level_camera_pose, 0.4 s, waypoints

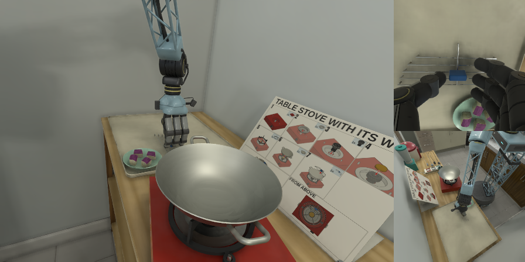R -61 363 719, 4 100 -7, 46 -8 -88, 45, tips 0 -36 176, 30 33 178, 0 33 178, -30 34 178. Base. Camera 415, 5 41 91, 99 -12 0
R485591430504600493546492412045t500500500i500500500m500500500r500500500 B500500500

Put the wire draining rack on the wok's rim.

R485592430504600494546492411046r500499500
